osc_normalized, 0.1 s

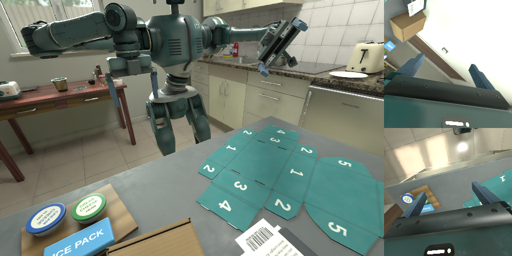R 370 -325 1038, 0 0 -100, 0 100 0, 110. L 620 -16 1157, 67 -73 -11, 45 28 85, 110. Base. Camera 903 -443 1203, -76 44 -47, 52 85 -4

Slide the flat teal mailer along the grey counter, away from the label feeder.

[0.000, 0.000, 0.000, 0.000, 0.000, 0.000, -1.00, 0.080, 0.167, -0.128, -0.118, 0.252, 0.232, -1.00, 0.000, 0.000, 0.000]
